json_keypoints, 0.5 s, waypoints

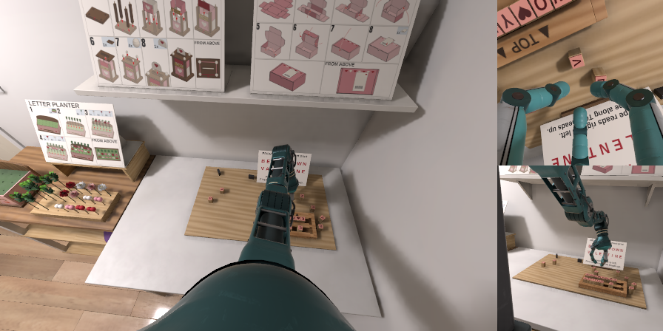R 587 -106 92, 15 5 -99, 79 60 15, 32, tips 0 -24 152, 20 12 152, -22 13 153. Base. Camera 107 7 844, 64 6 -76, 9 -100 0
{"arm": {"points": [568.8, -112.2, 210.0, 567.0, -121.6, 87.7, 607.6, -90.7, 95.6], "thumb": [0.0, -23.5, 152.1], "index": [19.9, 11.5, 152.4], "middle": [-22.3, 12.9, 152.8]}, "base": [0.0, 0.0, 0.000]}

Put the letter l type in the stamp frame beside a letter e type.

{"arm": {"points": [584.1, -71.6, 209.7, 596.5, -99.1, 90.7, 595.5, -47.3, 89.9], "index": [20.0, 11.5, 152.4], "middle": [-22.5, 12.8, 152.8]}}
